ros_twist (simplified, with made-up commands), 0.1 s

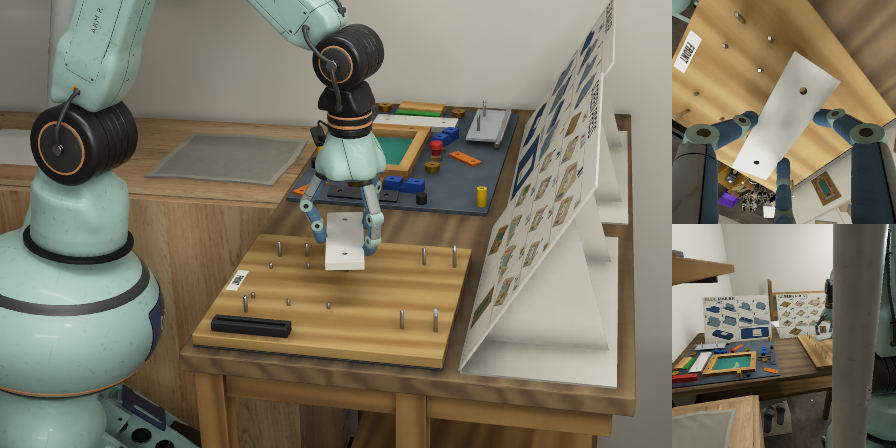R 331 -200 97, -1 0 -100, 99 -14 -1, 72, tips 0 -41 148, 39 22 147, -39 22 147. Base. Camera 150 -1589 766, 10 90 -42, 99 -13 -3

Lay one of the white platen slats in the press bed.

twist: {linear: {x: -0.051, y: -0.084, z: -0.112}, angular: {x: -0.03, y: 0.02, z: -0.69}}
gripper: {position: 0.057}
thumb: {thumb_x: 0.000, thumb_y: 0.000, thumb_z: 0.000}
index: {index_x: 0.000, index_y: 0.000, index_z: 0.000}
middle: {middle_x: 0.000, middle_y: 0.000, middle_z: 0.000}
cmd_vel: {linear: {x: 0.000, y: 0.000}, angular: {z: 0.00}}
